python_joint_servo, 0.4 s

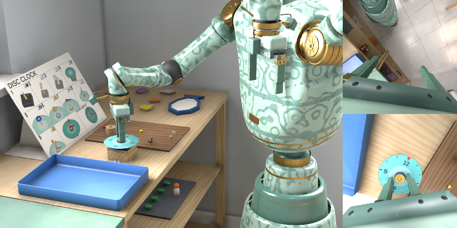R joints 51 24 -38 85 92 -133 -90, 538 -216 77, 1 0 -100, -14 -99 0, 34. L joints 17 141 2 126 163 -85 49, 335 339 394, 0 0 -100, 0 100 0, 110. Torso joints 292. Base. Camera 1063 1480 825, -36 -86 -36, -92 40 -3
right.servo_j([0.886, 0.427, -0.665, 1.487, 1.604, -2.327, -1.566])
right.gripper.move(0.034)
left.servo_j([0.302, 2.453, 0.037, 2.203, 2.850, -1.478, 0.863])
left.gripper.move(0.110)
torso.move(0.292)
base.move(0.000, 0.000, 0.000)

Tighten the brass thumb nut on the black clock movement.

right.servo_j([0.877, 0.415, -0.645, 1.486, 1.597, -2.346, -1.831])
right.gripper.move(0.000)
left.servo_j([0.301, 2.453, 0.037, 2.203, 2.849, -1.477, 0.863])
